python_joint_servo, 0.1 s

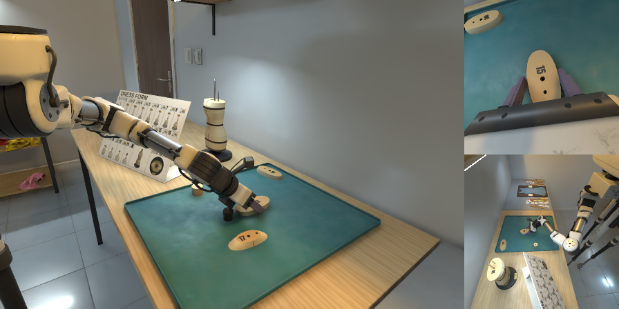R joints -65 76 116 129 -16 -70 96, 720 -20 20, 71 2 -71, 2 -100 0, 63. Torso joints 680. Base. Camera 280 -532 447, 54 76 -37, 82 -57 2
arm.servo_j([-1.127, 1.320, 2.028, 2.258, -0.285, -1.225, 1.670])
arm.gripper.move(0.063)
torso.move(0.680)
base.move(0.000, 0.000, 0.000)

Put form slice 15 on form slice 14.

arm.servo_j([-1.122, 1.341, 1.999, 2.273, -0.326, -1.249, 1.675])
arm.gripper.move(0.060)
